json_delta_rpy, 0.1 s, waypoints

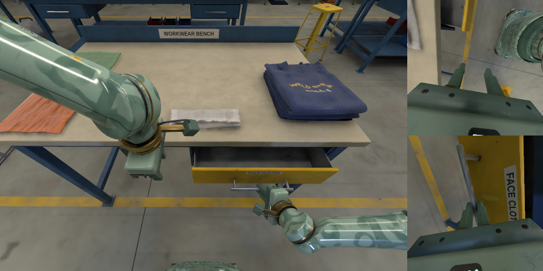R 409 -212 662, 76 18 -63, 64 -1 77, 11. L 374 106 912, 10 1 -100, -100 1 -10, 45. Base. Head 0 52. Camera 187 0 1265, 62 0 -78, 0 -100 0

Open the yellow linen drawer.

{"right": {"position": {"x": -39.2, "y": -1.0, "z": -0.4}, "rotation": {"roll": 0.4, "pitch": 0.7, "yaw": 0.1}, "grip": 0.00}, "left": {"position": {"x": -1.3, "y": -0.5, "z": -0.3}, "rotation": {"roll": 0.1, "pitch": -0.7, "yaw": 0.0}}, "base": {"forward": -0.1, "left": -0.1, "turn_left": 0.0}, "head": {"pan": 0.0, "tilt": -0.4}}
